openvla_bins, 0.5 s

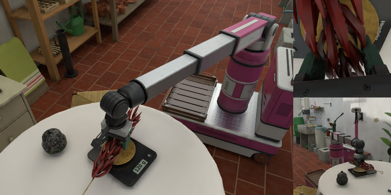R -104 160 857, -2 75 66, -92 -27 27, 54. Camera 1533, 1 -74 -67

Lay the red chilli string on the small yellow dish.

129 131 130 129 130 128 120
